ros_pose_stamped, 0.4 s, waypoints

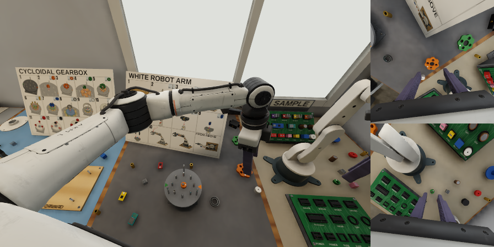R 518 -424 69, 0 0 -100, 74 -67 0, 35. L 463 -111 71, -7 -25 -97, 96 -26 0, 73. Base. Head 18 44. Camera 148 25 498, 69 22 -69, 31 -95 0
right_pose: {position: {x: 0.5177, y: -0.4237, z: 0.0687}, orientation: {x: 0.915, y: 0.404, z: 0.000, w: 0.000}}
right_gripper: {position: 0.0346}
left_pose: {position: {x: 0.4626, y: -0.1108, z: 0.0709}, orientation: {x: 0.788, y: 0.601, z: -0.105, w: 0.078}}
left_gripper: {position: 0.0734}
base: {forward: 0.0000, left: 0.0000, turn_left: 0.000}
head: {pan: 0.313, tilt: 0.760}

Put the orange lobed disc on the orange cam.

right_pose: {position: {x: 0.5182, y: -0.4232, z: 0.0689}, orientation: {x: 0.915, y: 0.404, z: 0.001, w: 0.000}}
left_pose: {position: {x: 0.4643, y: -0.1110, z: 0.0244}, orientation: {x: 0.788, y: 0.601, z: -0.105, w: 0.078}}
head: {pan: 0.311, tilt: 0.760}
